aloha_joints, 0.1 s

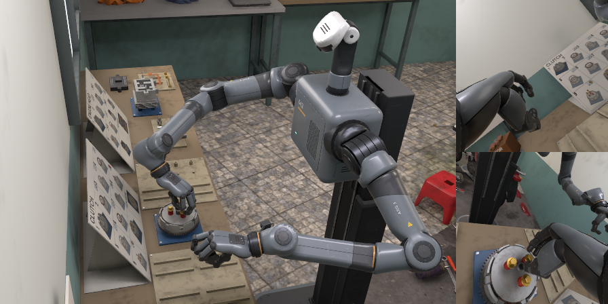R joints 64 37 -61 81 113 -86 -85, 517 -26 95, -5 4 -100, -72 69 6, 21, tips 17 28 124, 25 66 125, 6 66 124, -13 41 67. L joints -24 56 -3 129 -6 -19 57, 529 306 198, 64 -12 -75, -74 14 -66, 13, tips 17 -26 108, 26 -67 110, 6 -44 75, -13 -40 67. Torso joints 710. Base. Camera 731 1221 1154, -23 -80 -55, -97 25 4
[-0.417, 0.982, -0.056, 2.250, -0.101, -0.327, 0.996, 0.14, 0.017, -0.026, 0.108, 0.026, -0.067, 0.110, 0.006, -0.044, 0.075, -0.013, -0.040, 0.067, 1.113, 0.637, -1.069, 1.409, 1.968, -1.493, -1.487, 0.22, 0.017, 0.028, 0.124, 0.025, 0.066, 0.125, 0.006, 0.066, 0.124, -0.013, 0.041, 0.067, 0.710, 0.000, 0.000, 0.000]

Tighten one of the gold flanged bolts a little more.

[-0.417, 0.982, -0.056, 2.252, -0.102, -0.327, 0.995, 0.14, 0.017, -0.026, 0.108, 0.026, -0.067, 0.109, 0.006, -0.044, 0.075, -0.013, -0.040, 0.066, 1.123, 0.608, -1.075, 1.370, 1.966, -1.538, -1.550, 0.15, 0.017, 0.032, 0.124, 0.025, 0.060, 0.125, 0.006, 0.061, 0.124, -0.013, 0.040, 0.067, 0.710, 0.000, 0.000, 0.001]
